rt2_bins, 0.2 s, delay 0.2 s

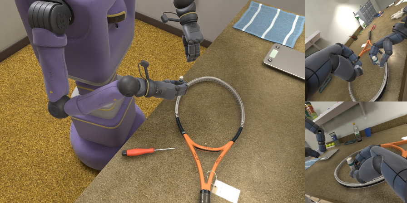R 512 -219 88, 35 81 -46, 93 -36 7, 8, tips 17 29 105, 26 52 106, 7 52 106. L 527 -150 168, 16 -25 -96, -56 78 -29, 4, tips 19 -29 105, 26 -48 106, 7 -48 106. Camera 606 -848 777, -19 59 -78, 95 30 0

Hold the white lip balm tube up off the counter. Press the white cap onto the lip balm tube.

0 128 132 128 129 127 130 255 128 128 128 128 128 128 128 128 128 125 122 123 128 126 127 255 128 128 128 128 128 128 128 128 128
